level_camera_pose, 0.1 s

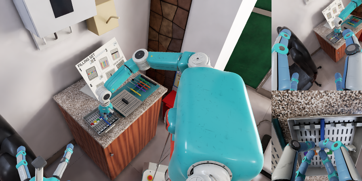R -178 975 675, -1 100 -3, -100 -1 2, 16, tips 0 -14 122, 15 0 123, 0 15 123, -15 0 123. L -212 452 159, -32 52 79, 75 -38 55, 126, tips 0 73 123, 73 0 123, 0 -73 123, -73 0 123. Base. Camera 1792, 1 74 68, 100 -1 0
R456744419499600497400499502016t500500500i500500500m500500500r500500500 L447613290468552579575462555126t500500500i500500500m500500500r500500500 B500500500

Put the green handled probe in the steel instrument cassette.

R462739429485599498403486521019t500498501i501500500m500501500r499500500
